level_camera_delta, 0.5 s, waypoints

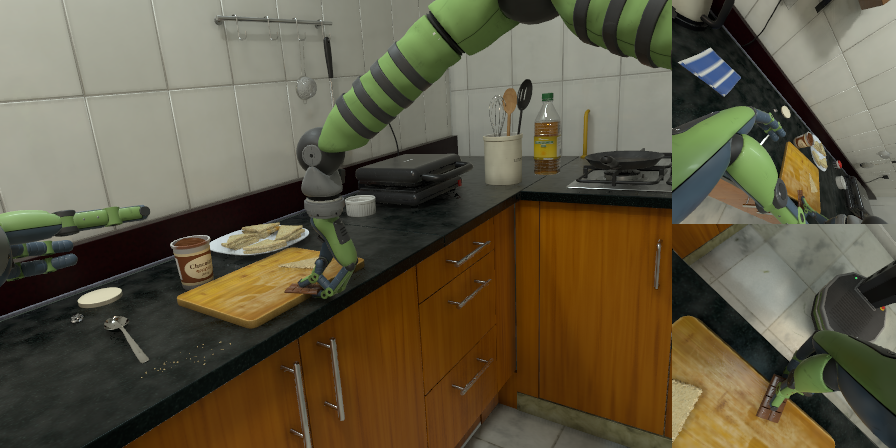R -82 330 823, -57 76 30, 68 64 -36, 3, tips 16 28 146, 15 58 143, 6 34 80. L -270 120 506, 46 19 87, 86 -35 -38, 118, tips 15 27 141, 23 -110 144, 6 -110 144. Camera 354, -3 26 97, 99 10 0

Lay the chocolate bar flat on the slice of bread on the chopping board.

R499482501512500525497t499504500i500496499m501500494 L500500500500500500500
